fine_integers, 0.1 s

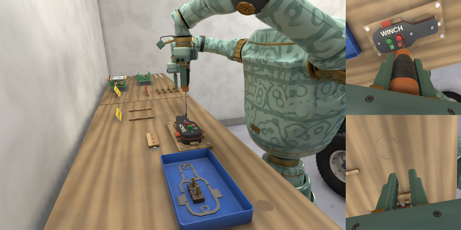R 395 -318 148, -1 0 -100, -100 -1 1, 18. L 433 -48 228, 0 1 -100, -50 -86 -1, 29. Base. Camera 619 662 375, -17 -92 -35, -98 20 -5
39545,-31797,14779,22286,-22120,-112,1831,43332,-4848,22765,-30270,8145,-8,2895,0,0,0

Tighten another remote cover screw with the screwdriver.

39537,-31780,14780,22290,-22123,-115,1831,43339,-6859,22551,-31352,1542,25,0,4,8,3
